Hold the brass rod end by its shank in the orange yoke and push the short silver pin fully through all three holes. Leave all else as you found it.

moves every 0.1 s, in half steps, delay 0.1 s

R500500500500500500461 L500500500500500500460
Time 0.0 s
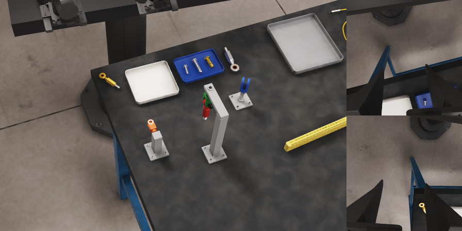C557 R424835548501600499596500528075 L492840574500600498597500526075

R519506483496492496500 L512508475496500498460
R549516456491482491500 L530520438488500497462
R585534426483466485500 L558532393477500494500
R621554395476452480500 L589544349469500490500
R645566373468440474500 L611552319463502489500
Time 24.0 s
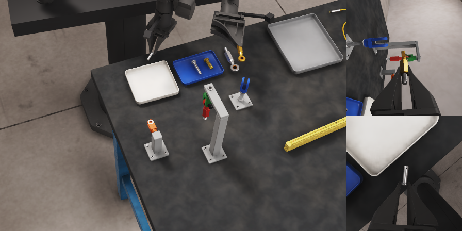C557 R497858542495598480411505546013 L562819524486493401504400507013

R533416456494538444500 L499488486496500498500
R537416435495552430500 L494498470500500498500
R538408411496566418500 L481500453500502496500
R538398395497572410500 L467502434500504496500
R542392389501576404500 L450506423500508496500
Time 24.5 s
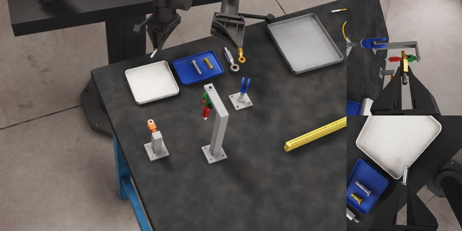C557 R500846531519595475431532565013 L560819520485493401504400507013

R544390387503574400500 L438508418500510496500
R544394387505570399500 L434508419500510496500
R542404385507568401500 L432508419500510496500
R538444385513564409500 L428510421500510496500
R532486385520560418500 L426512421500510496500
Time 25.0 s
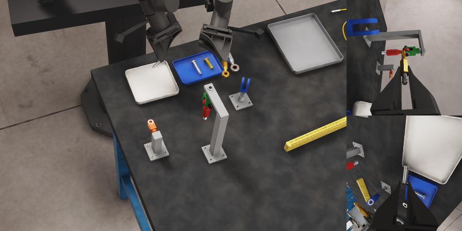C557 R504834510549578461485552584013 L547821507476492403505400507013

R526500382522556420500 L420518424500510496500
R521510378524552422500 L417524428500510496500
R513520377527548424500 L413526434500510496500
R507522377527544424500 L409530436500510498500
R499518380527542424500 L405528441500510498500
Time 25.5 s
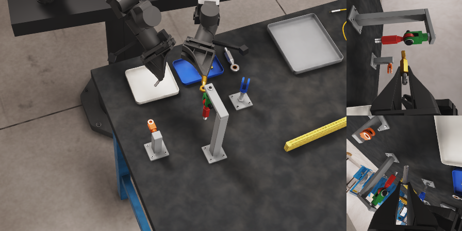C557 R504832488563558449532540586013 L531824496467492406505400507013

R493512380523538424500 L404528443500510498500
R490510388521534426500 L402528445500510496500
R487512399519528432500 L400530449500510496500
R488514417518522441500 L398534451500510496500
R489514433516516451500 L399540457500508496500
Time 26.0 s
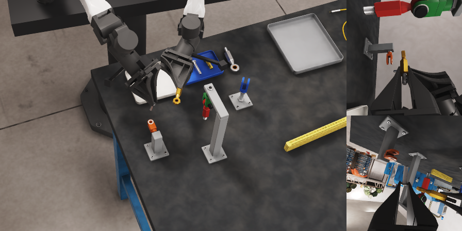C557 R498833468569539439561515578013 L512828487458491410506400507013

R495514452513510461500 L401542463502508496500
R500512466510506469500 L407542469502508496500
R504510478506502475500 L422538476500506496500
R507508485 L438530478500504498500
R507512489 L455524483
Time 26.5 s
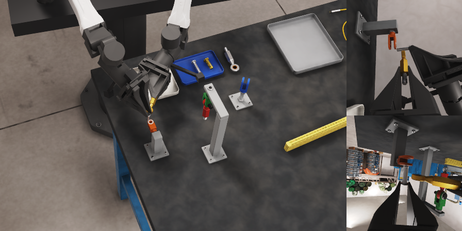C557 R496833462571531437566501575013 L494834483451492413506400506013

L469518486
L479512487498498498500
hold
L493508488
hold
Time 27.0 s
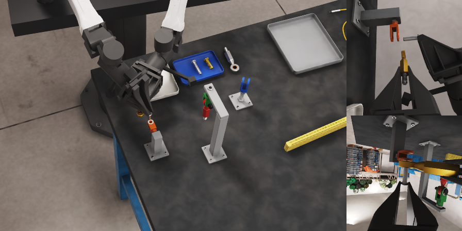C557 R496832462572529437566500575013 L490835482450492414506400505013

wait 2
R506500496498498496500 L499500488494500498500
R510476497494496494500 L503496486492502499500
R514468497489496493500 L505494482488504499500
R516462497489494491500 L505494480486504499500
R516460495487494491500 L504496478484504499500
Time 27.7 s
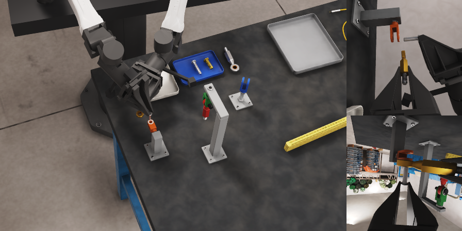C557 R497831462572528437566500575013 L491836481450492414506400506013

R514460495487494491500 L506498477
L509496479
L507494481488502497500
R506474496494498494500 L505488484
R502482496496500496500
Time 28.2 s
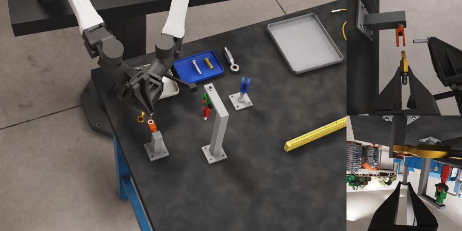C557 R498829462573525437565501576013 L492839479450491414506400507013

R502484496 L501488488
R502484496496500498500
hold
hold
hold
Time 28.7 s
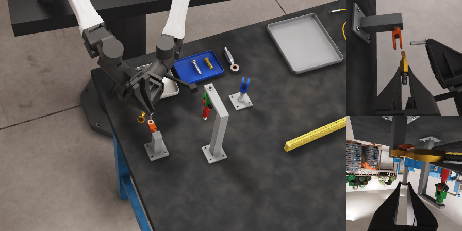C557 R497830462573525437565501576013 L492837478450490414506401509013

hold
L504492496494502498500
L504490498498502500500
L508494495500502500500
L510498495502502498500
L510502493
L510500493
L506492496500500500500
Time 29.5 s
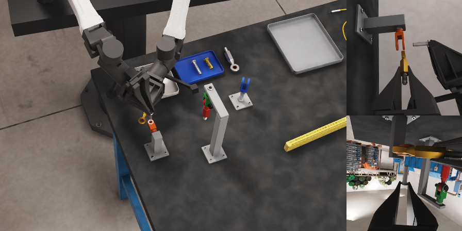C557 R497829462573525437565501576013 L493838477450491414505400507013

L502482498496500500500
L500480498494500500500
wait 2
R504484498 L502484498496500500500
R504482498 L502488496498500500500
L506490496500500500500
L508494493500498500500
L514494493
L517492491500496500500
L525490490
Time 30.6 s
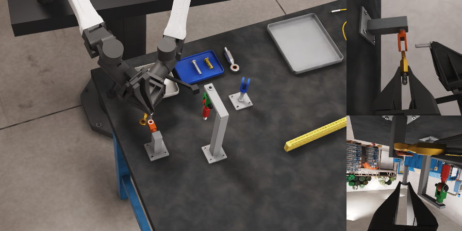C557 R498829462573525437565501576013 L494839477450492414505400506013

L529488488498494500500
L533480488496494500500
L537474487492494501500
L539472487
L539472487492492503500
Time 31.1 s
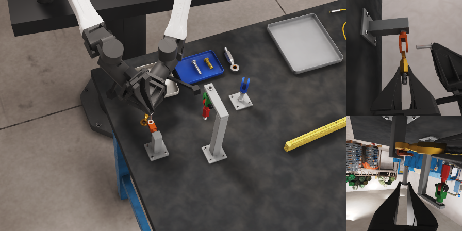C557 R498829462573525437565501576013 L495839477450493414505400506013

L533472488492492503500
L529472490
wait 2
L529466492490492503500
L529462492488492503500
L527460492486492503500
L527458492
L528456494484492505500
L530454494
hold
L530452494
L530450494482492505500
hold
L534448494
L537448491482490505500
L539454491484490505500
L541460491486490503500
L543464491488490503500
L543470489490490503500
L543470489490492503500
hold
L537472491492492503500
L533472492492492503500
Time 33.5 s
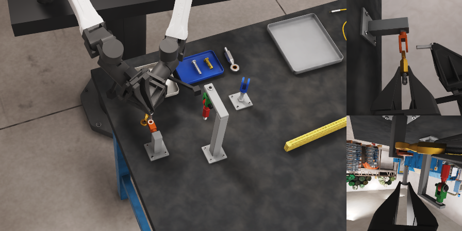C557 R498829462573525437565501576013 L495839477449493414505400506013

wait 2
L528464494486492501500
L524456496482494497500
L522452498480494497500
L524450498
L526450496480494497500
L530454496
L532456494484492499500
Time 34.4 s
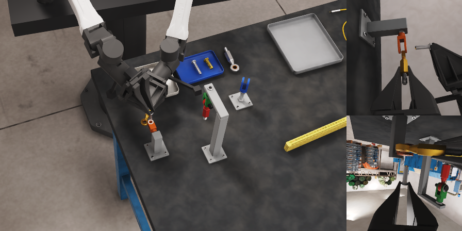C557 R498829462573525437565501576013 L496839477449492415503400507013

L532460494
L530462494486492503500
L528466494488494507500
L524466494490496507500
L520468495491496509500
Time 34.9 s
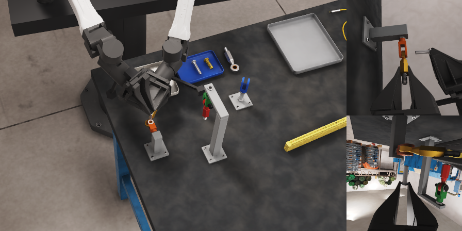C557 R498829462573525437565501576013 L498839476450492414503400507013

L512470495492498507500
L506474498492498505500
L502474498
L502474498492498503500
L504474498
hold
hold
R504482498 L506478502
L506482506492496503500
L509482507
L511484509492494503500
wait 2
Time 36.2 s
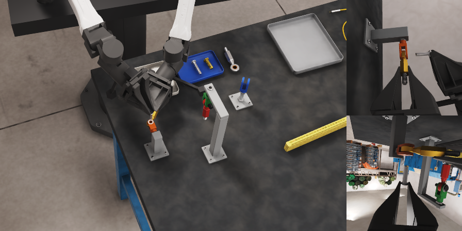C557 R498829462573525437565501576013 L499839476450492414505400507013

L508480501494496502500
L504476498494498500500
L502476496
hold
L502476496
hold
hold
R504482498 L504472494
L505470492
L505470490494496502500
hold
L503468488
L503468490
L501472492494498500500
L500476498
L500476498494500500500
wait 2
R502516500502500502500
R502548500508500505500
R502560500511500507500
R502568502
R502572502513500507500
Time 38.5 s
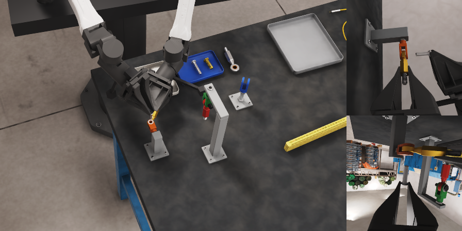C557 R498830462573526437565501576013 L499839476450492414505400507013

R502568502
R500562502511500507500
R500558504
R500562504511500507500
R498570506513500507500
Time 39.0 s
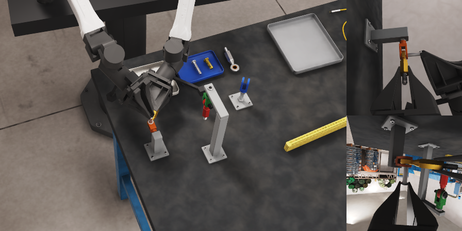C557 R498835462573528438565500576013 L499839476450492414505400507013

R498580506515500509500
R497588508517500511500
R495596510519500511500
R495602512521500513500
R495600512521500513500
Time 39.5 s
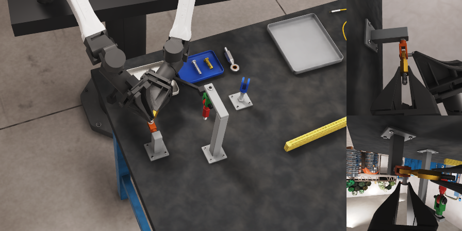C557 R498841462572531439565499576013 L499839476450492414505400507013

R495598514
R493600515521500513500
R493600515
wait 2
R500542506508500505506
R506494498500500500500
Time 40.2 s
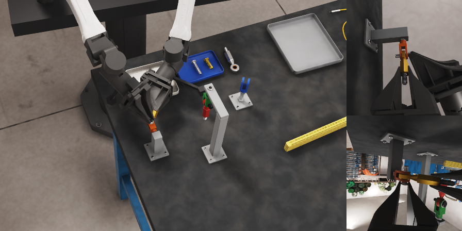C557 R498841462572532439565499576013 L499839476450492414505400507013

R506482498498500498500
R506480496496500498500
R507474491494500496500
R511466489489500493500
R513458485485500491500
R513452483483500489497
R513454483483500489500
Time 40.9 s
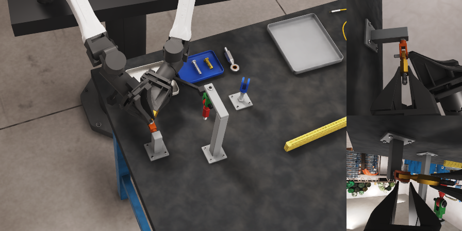C557 R498840462573530438565499576019 L499839476450492414505400507013

R511460485485500491497
hold
R509472491492500495497
hold
R508476493494500496497
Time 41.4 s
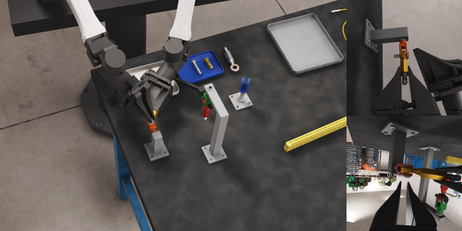C557 R499837461573526437565500576010 L499839476450492414505400507013

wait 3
R506480494
R504492500500500500500
R500508504506500504504
R497522510511500507504
R495534514515500509497
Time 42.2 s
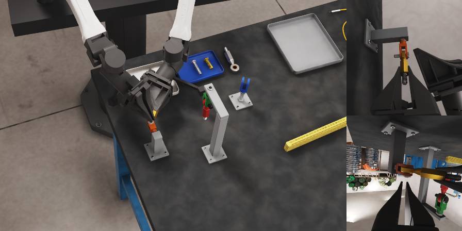C557 R499838461573527438565500576007 L499839476450492414505400507013

R491546517519500511500
R489556519519500513506
R489560519519500513500
R487568521521500515500
R487568521
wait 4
R499524508508500505500 L500486498496500500529
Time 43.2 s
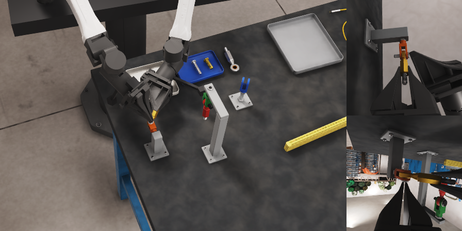C557 R498840462573531439565499576002 L499839476450492414505400507013

R506484500498500498500 L502490498498500500500
R506456496494500496500 L512484495498498500500
R506434496490500495500 L522472494496496500500
R504424496487500493500 L533458492494494502500
R502418498487500493533 L545446489490492503500
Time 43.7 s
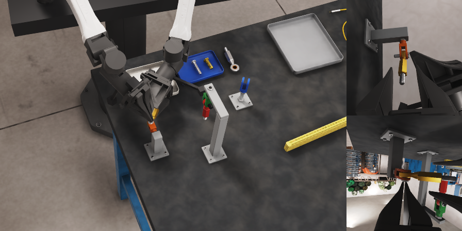C557 R498839462573530438565499576002 L499839476451492413504400507042

R492424505490498495500 L557440488490490503500
R481428511492498499500 L561434488488490503500
R471424520494496500500 L557422488486490503500
R462426533 L550408492484492503500
R453432540498496502500 L538402503482496505500
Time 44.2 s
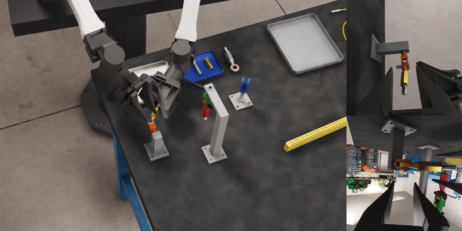C557 R497833463573528438565500576035 L509838474455491411504400508042

R445438542500498502500 L529396518
R443446542 L527402534482500505500
R445450542500498504500 L528416550484502505500
R453456540 L528430558
R461462537500496502500 L526440558
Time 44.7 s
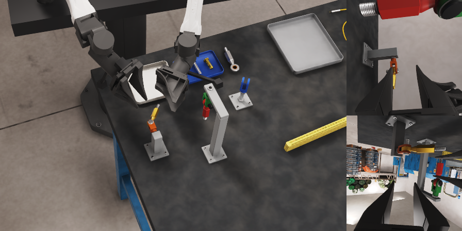C557 R489826469573529438565500576035 L513831478457488410505401511042

R468468532500496502500 L522444553
R474476528 L515442545
L508438533
R483484517 L506438526
R485484513
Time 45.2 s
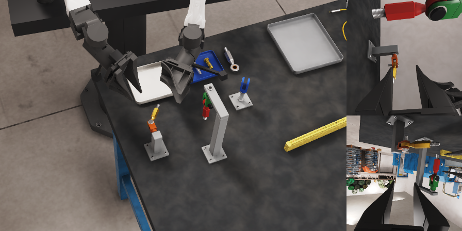C557 R486824472573530438565499576035 L516831485457488410505401511042

hold
R485480511
hold
hold
hold
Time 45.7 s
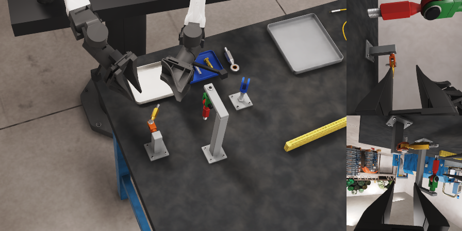C557 R486825472573530439565499576035 L516830485457487411505401512042

hold
hold
hold
hold
hold
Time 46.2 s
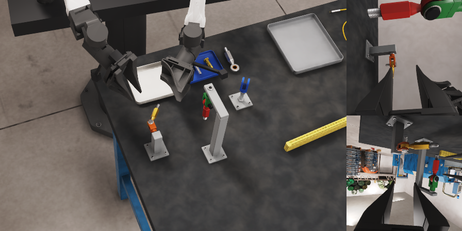C557 R486824472573530439565499576035 L516830485457487411505401512042

done
